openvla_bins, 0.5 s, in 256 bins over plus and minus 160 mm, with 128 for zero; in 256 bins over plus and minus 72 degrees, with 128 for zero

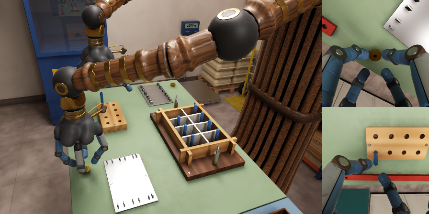R -262 -97 1033, -4 84 53, -41 47 -78, 25, tips 0 -22 179, 146 0 157, 0 22 179, -146 0 158. L -249 174 768, -4 84 53, 97 -9 21, 41, tips 0 30 179, 31 0 179, 0 -31 179, -31 0 179. Base. Camera 1475, 5 -84 -53

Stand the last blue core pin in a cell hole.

128 130 129 128 128 128 32 128 128 128 128 128 128 128 128 128 128 128 128 128 128 128 128 128 128 54 128 128 128 128 128 128 128 128 128 128 128 128 128 128 128
